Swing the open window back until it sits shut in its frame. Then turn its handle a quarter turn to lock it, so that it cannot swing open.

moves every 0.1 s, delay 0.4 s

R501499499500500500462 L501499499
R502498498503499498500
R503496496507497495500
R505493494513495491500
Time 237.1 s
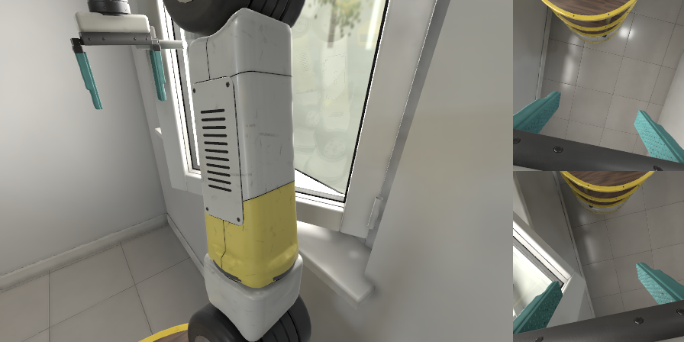C529 R437529378500600500420500440110e496487318 L375529332500600500420500441110e416487258

R507490493518494487500
R507487493520493485500
R507486494521493485500
R508485495521493485500
R509485495520492485500 L501500499
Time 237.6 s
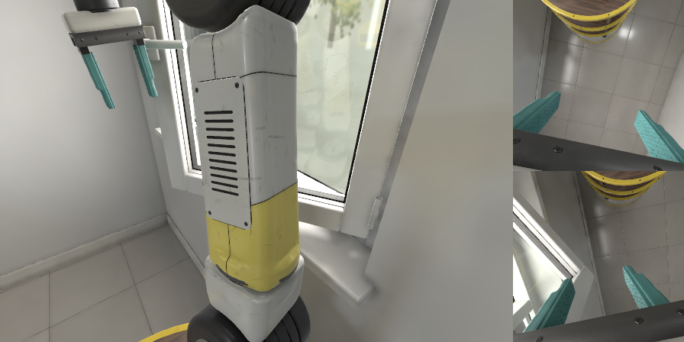C529 R439527377510598515424517437072e498486315 L375529332500600500420500441110e416487258

R508485496520492485500
R508484497521493485500
R508484498521493485500
R508483498521493485500
R508483498521493485500
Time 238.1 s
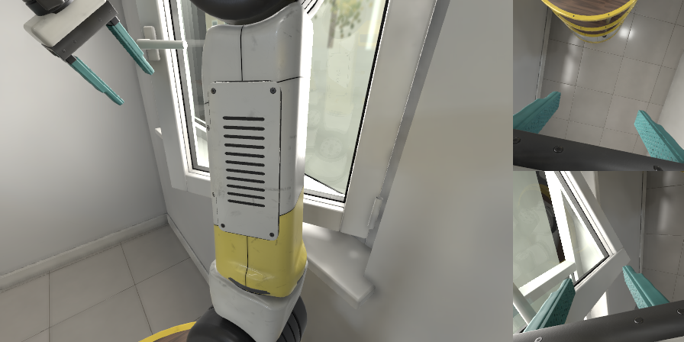C529 R443519374531578554445561443072e502485308 L375529332500600500420500441110e415487258

R508483499521493485500
R508483499520493485500
R508482499520493485500
R508484500518493487500
R506489500513495490500
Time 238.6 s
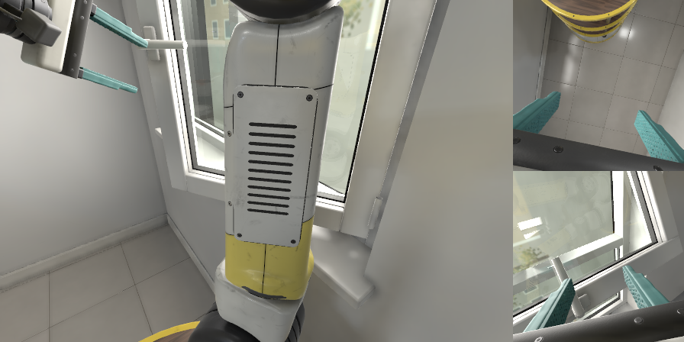C529 R447510373539539583474591469072e506485304 L375529332500600500420500441110e415487258

R504493499508498494500
hold
hold
R501500499500500500500
hold
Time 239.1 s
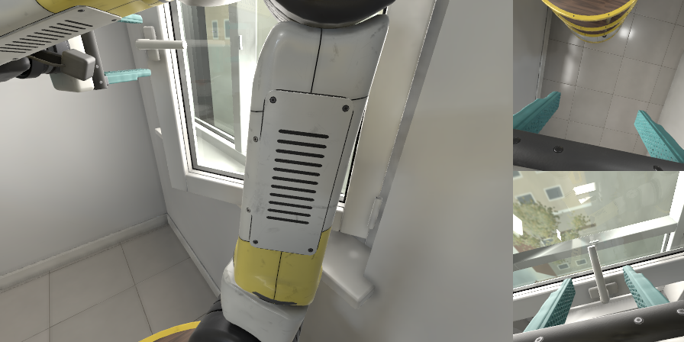C529 R450502374533502594499600498072e513485301 L375529332500600500420500441110e415487258

R502500501500500500478
R505499508
R507499516
R510500523
R511500528
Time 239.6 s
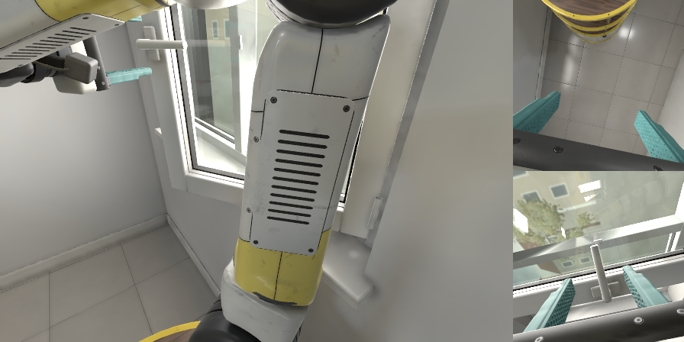C529 R450502374533500594500600500072e513485300 L375529332500600500420500441110e415487258

R512500530
R512499529
R510499525
R508499520500500500478
R506499513
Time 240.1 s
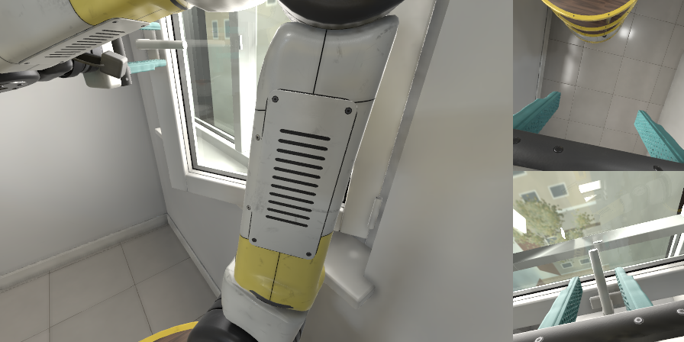C529 R454502386534500594500600500050e515486300 L375529332500600500420500441110e415487258

R504500508
hold
R501499500
R501499498500499500472
hold
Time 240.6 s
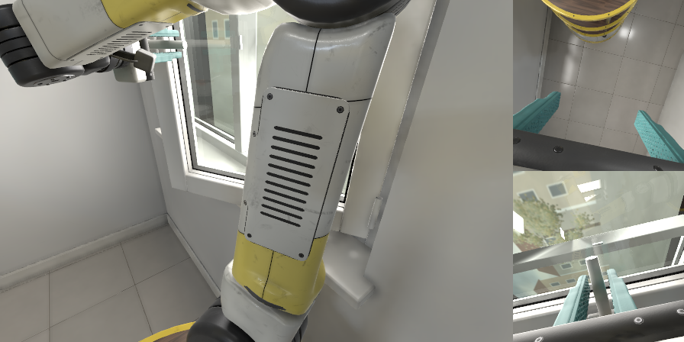C529 R458502397534500594500600500028e515486300 L375529332500600500420500441110e415487258

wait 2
R502499500500501500500
R504499506500502500500
R507499513500504500500
R511499522500506500500
R515499528500508500500
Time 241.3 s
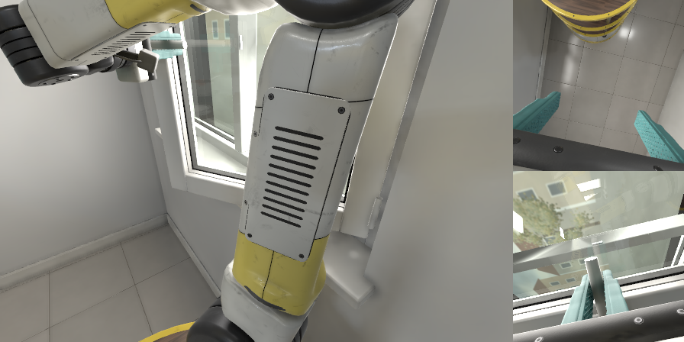C529 R459502398533500594500600500016e516486300 L375529332500600500420500441110e415487258

R519499534500510500500
R523499538500511500500
R525499539500511500500
R527499538500511500500
R528499536501511500500
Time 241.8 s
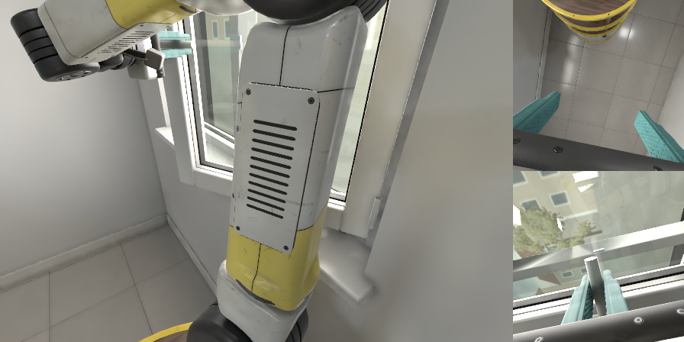C529 R463502407542500591500600500017e511485304 L375529332500600500420500441110e415487258

R528499534501510500500
R527499529501509500500
R524499525500508500500
R520499519500506500500
R516499515500504500500
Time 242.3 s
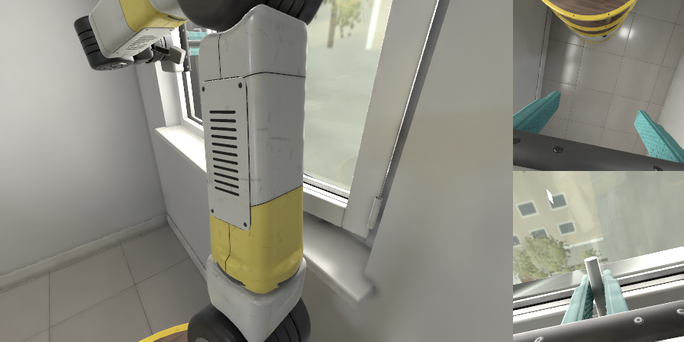C529 R477502429561501579500600500017e499487316 L375529332500600500420500441110e415487258

R511499510500503500500
R508499507
R505499504501501499500
R504499503
R503499503500500500500
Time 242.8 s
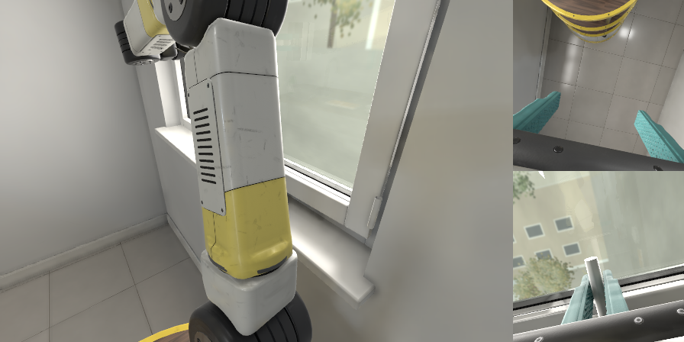C529 R490502442573501568499600500017e492490326 L375529332500600500420500441110e415487258

R503499502500500500500
R502499502500500500500
R502499502500500500500
R502499502
R503499503500500500500
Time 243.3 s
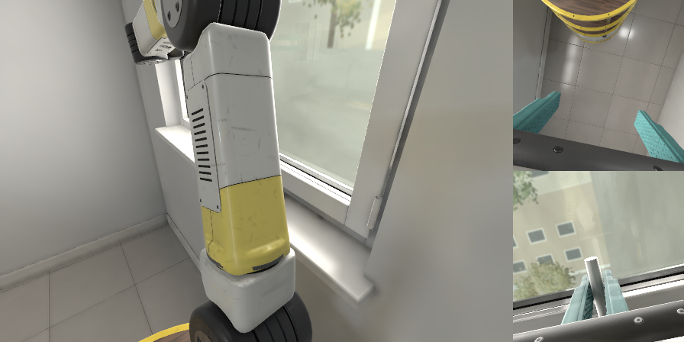C529 R493502445576500565500600500017e491491328 L375529332500600500420500441110e415487258

R504499504500501500500
R505499504
hold
hold
R505500505501501500500
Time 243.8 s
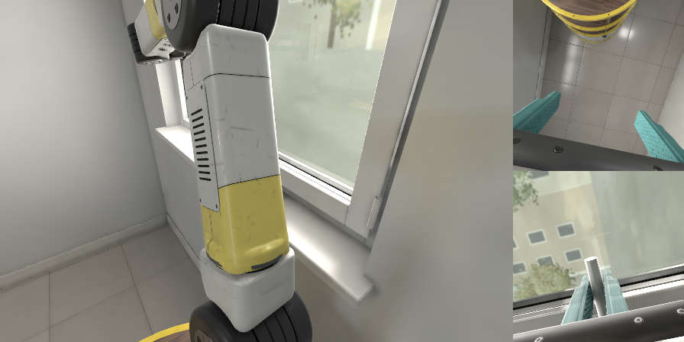C529 R494502446576500565500600500017e491491329 L375529332500600500420500441110e416487258

R505503504504501503500
R504506504508501506500
R504513504514500511500
R502517505519500515500
R501520506522500517500
R499522508525500519500
R497522510526500520500
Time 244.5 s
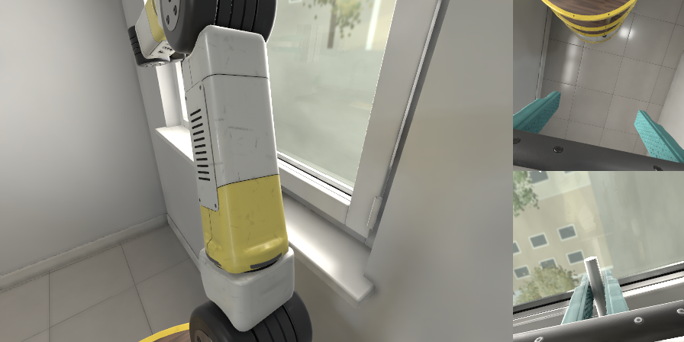C529 R494503446577499564496600507017e491491330 L375529332500600500420500441110e416487259

R495520512525500520500
R493519513525499520500
R492517515525499520500
R491515517525499520500
R490512518525499520500
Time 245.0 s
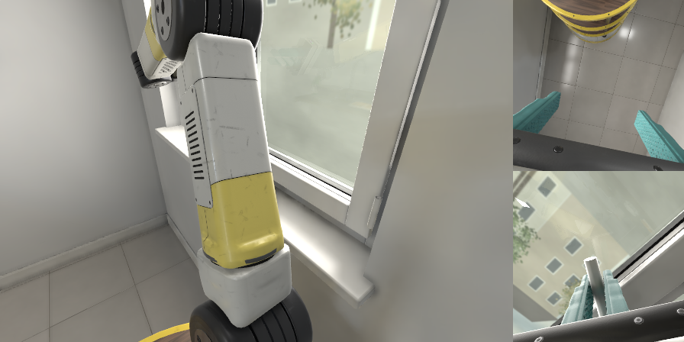C529 R492514449578495562465580550017e486494336 L375529332500600500420500441110e415487258

R489510518525499519500
R489507518524499518500
R490505517522499516500
R492502515519499514500
R493501513515498511500
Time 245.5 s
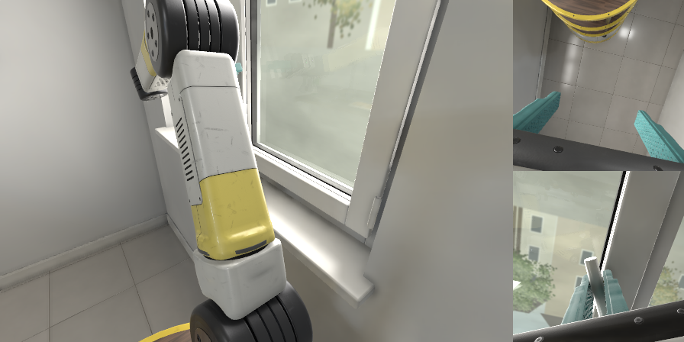C529 R487520456580494560447539575017e480499343 L375529332500600500420500441110e415487258

R495500511511498508500
R496500509509498506500
R496499509509498506500
hold
hold
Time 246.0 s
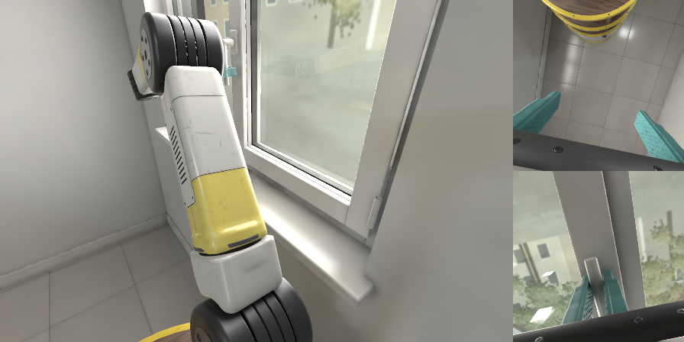C529 R482522462582494557442498582017e473506351 L375529332500600500420500441110e415487258

R499500504502499501512
R501500500500501500520
hold
R502499499
hold
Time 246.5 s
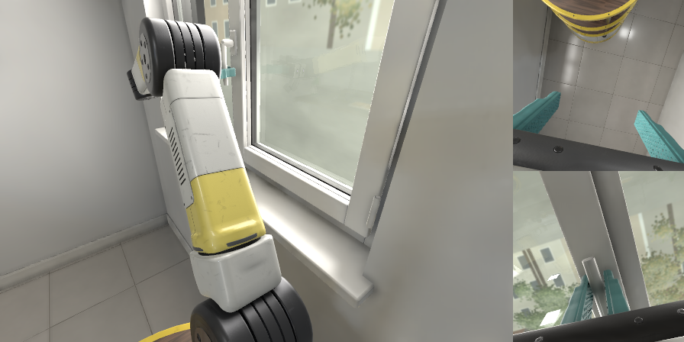C529 R482522462582494557443494582018e472506351 L375529332500600500420500441110e415487259

R500498496501500501522
R493500493
R485501488
R476501482
R470501477
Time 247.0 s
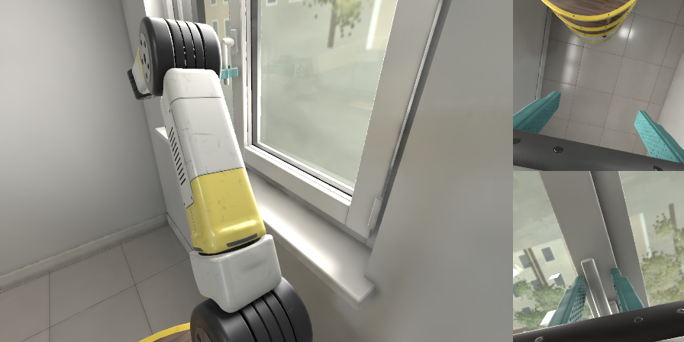C529 R483522462583494556444493582059e473506351 L375529332500600500420500441110e416487257

R467501476e487503497
R468502477
R475501481
R482500486
R492500492
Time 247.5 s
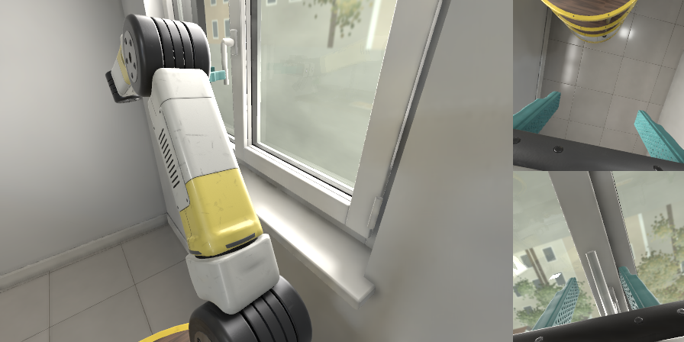C529 R470523453582494556443493582060e469506348 L375529332500600500420500441110e416487257

hold
hold
hold
R501499499
hold
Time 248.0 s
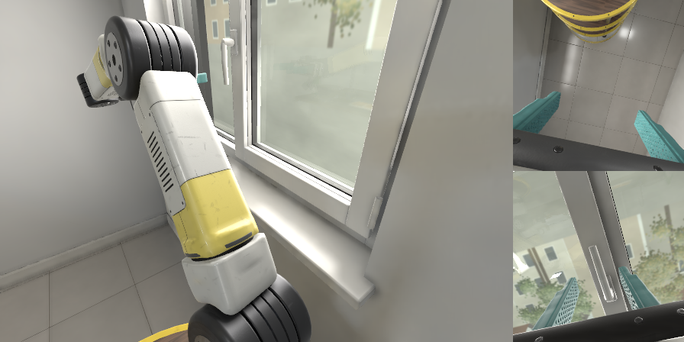C529 R460523446583494556444493582060e464507346 L375529332500600500420500441110e416487257

R501499498
hold
hold
hold
hold
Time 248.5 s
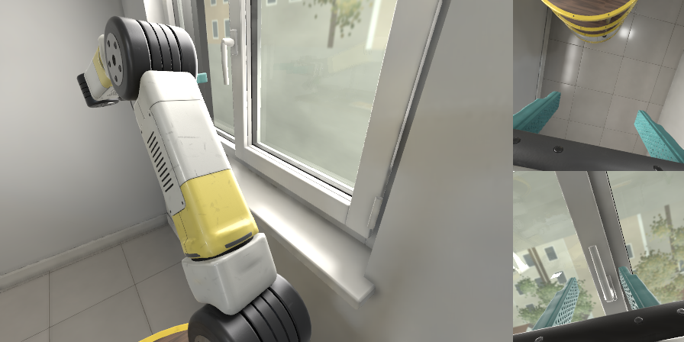C529 R460523446583494556444493582060e464507346 L375529332500600500420500441110e416487257

hold
hold
hold
hold
hold
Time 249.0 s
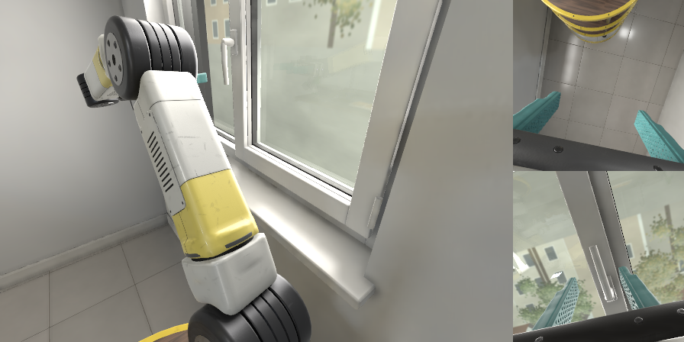C529 R460523446583494556444493582060e464507346 L375529332500600500420500441110e416487257

done
